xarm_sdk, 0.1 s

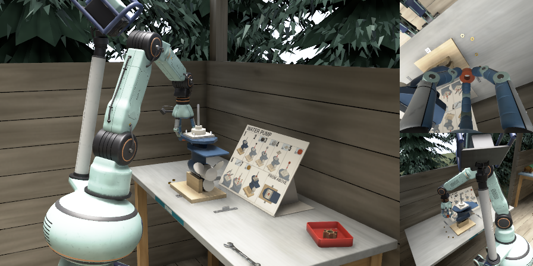R 346 249 937, 1 1 -100, 89 46 1, 24, tips 0 -18 146, 17 10 146, -18 10 146. Base. Camera -430 -1376 1313, 46 87 -20, 88 -47 0
arm.set_servo_cartesian([346.4, 249.5, 936.8, 179.5, -0.1, 117.5])
arm.set_gripper_position(141)
arm.move_thumb(0.0, -18.2, 146.4)
arm.move_index(17.4, 10.2, 146.2)
arm.move_middle(-18.2, 10.3, 145.9)
base.move(0.0, 0.0, 0.0)

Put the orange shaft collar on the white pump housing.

arm.set_servo_cartesian([347.6, 230.1, 1001.1, 179.9, 0.0, 117.5])
arm.set_gripper_position(53)
arm.move_thumb(0.0, -10.4, 143.3)
arm.move_index(7.1, 4.3, 141.2)
arm.move_middle(-8.6, 5.2, 141.7)
base.move(0.1, 0.0, 0.0)
